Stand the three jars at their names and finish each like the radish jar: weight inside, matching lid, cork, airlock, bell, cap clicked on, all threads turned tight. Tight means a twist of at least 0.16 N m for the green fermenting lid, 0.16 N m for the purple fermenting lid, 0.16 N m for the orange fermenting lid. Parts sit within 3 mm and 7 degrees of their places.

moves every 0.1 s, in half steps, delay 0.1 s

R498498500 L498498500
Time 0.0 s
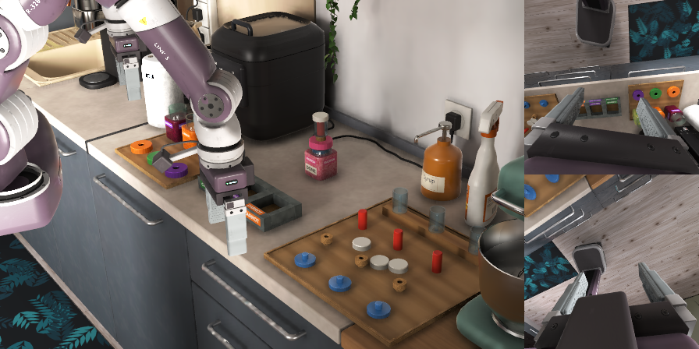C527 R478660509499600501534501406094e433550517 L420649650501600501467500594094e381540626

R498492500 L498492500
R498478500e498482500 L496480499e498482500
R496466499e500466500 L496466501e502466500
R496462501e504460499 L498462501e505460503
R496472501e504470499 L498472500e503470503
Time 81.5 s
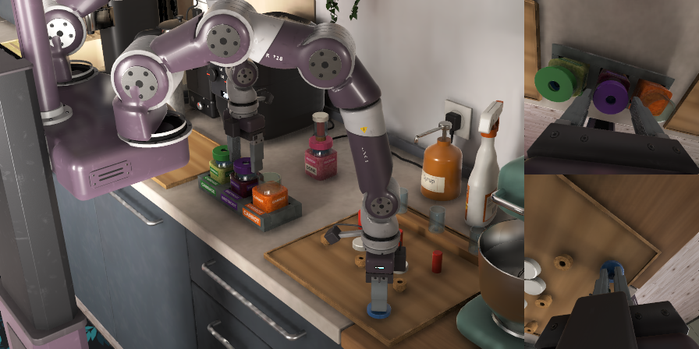C527 R543723545500600500485500401012e520599548 L481701659500600500570500428069e459578653

R487464522500492498500 L492438508500468500500
R472456551500482500500 L474448523500466500500
R455460578500472502500 L456470541500464500500
R450462593500468500500 L442490556500462500500
R447464599502466500500 L436504565500464500507
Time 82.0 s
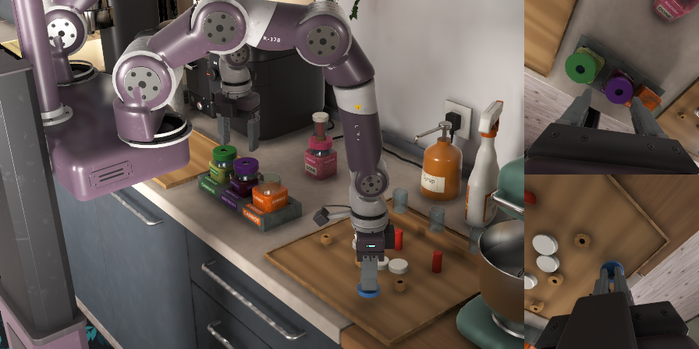C527 R536715557501600499501499400012e517588560 L475690666500600500589500454069e452568659

R445466598501466502500 L430512570500464500500
R447468595501464502500 L426516571500464502500
R447466595502464500500 L424520573501464502500
R445466596500466500500 L423522575502466500500
R447466599500466500500 L421522574500466500500
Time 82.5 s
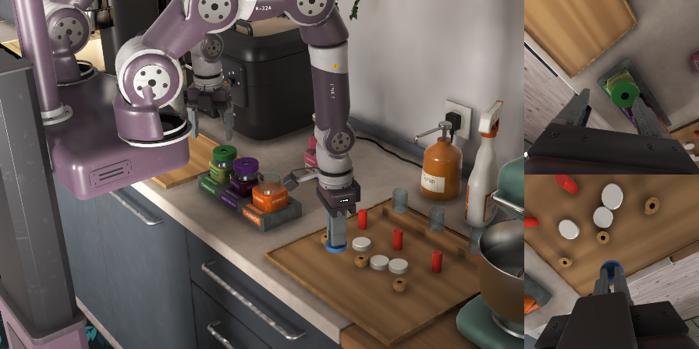C527 R523706583501600500533500405012e509578581 L456694685500600500599500487076e442570677

R448466599500466500500 L423522575500466500500
R445466596500466500500 L423522575502464500500
R445466596501464502500 L423522575502464500500
R445466594501464502500 L425522575502466500500
R447468595500466500500 L425522575502466500500
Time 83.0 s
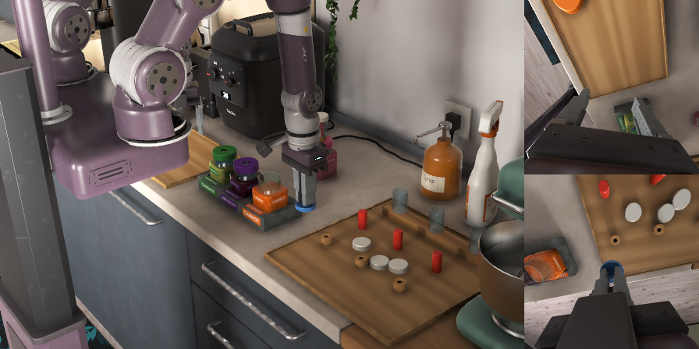C527 R509697609500600500561500421012e495571600 L436701706500600499598500520076e426576694

R447470597500466500500 L425522575502466500500
R447476597501466502500 L425524575501466502500
R450490591501466502500 L426526573501466502500
R456504582502470500500 L428528572502466500500
R469520556502480500500 L433532567502468500500
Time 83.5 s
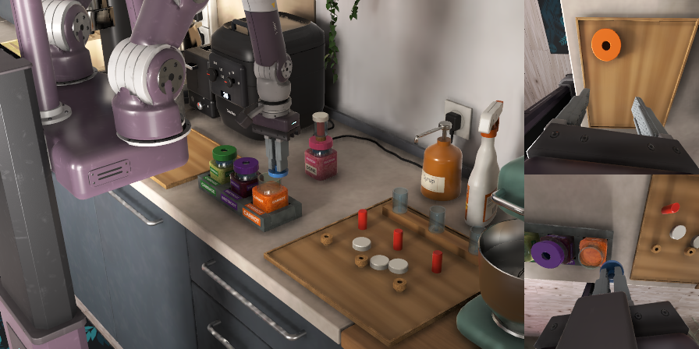C527 R496692634500600499583499444012e481570613 L416707726500600499587500550076e409585706

R484528527502490500500 L442536556501472502500
R494520507502496500500 L460534538501480502500
R500506500 L479530522502486500500
L490516508502468500500
L496504499501444502500
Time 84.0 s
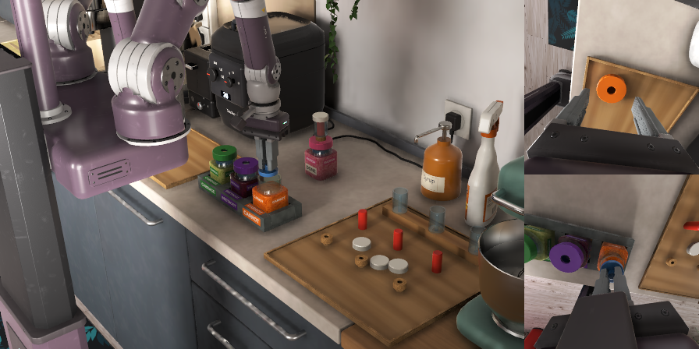C527 R493697640500600500586500450012e480574616 L405716738501600499573500569076e401595710

L500498498501424502500
L500498498502412500500
L500498498502406500500
L500498498500406502500
L500498498500406502500
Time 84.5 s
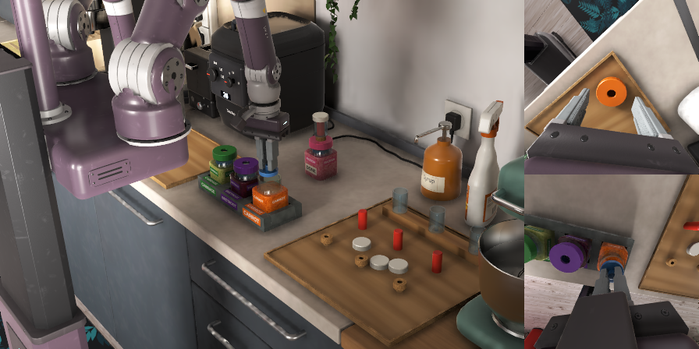C527 R493697640500600500586500450012e480574617 L405717738500600500505500600076e401596710

L499498498500404500500
L499496496500404500500
L499496496500406500500
L501498496500406502500
L500498498500406502500
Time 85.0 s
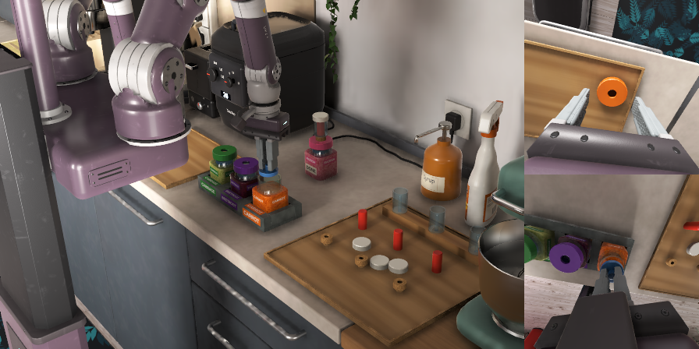C527 R493697640500600500586500450012e480574617 L405717738500600500431500573076e401595710

L500498498500416500500
L499498498502432500500
L499498498502462500500
L499498496500488500500
hold
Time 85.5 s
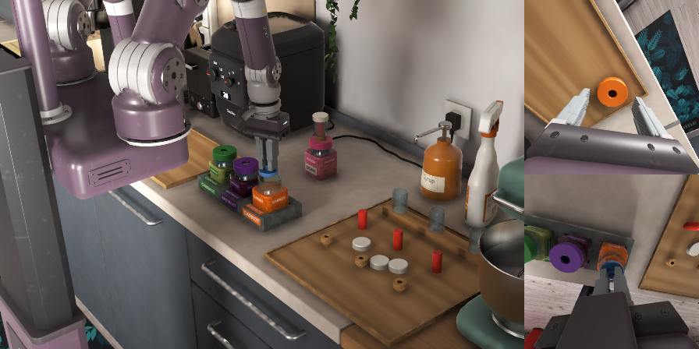C527 R493697640500600500586500450012e480574617 L405717738500600500401500514076e401596710

L500498498500500500500
hold
hold
L499496496
hold
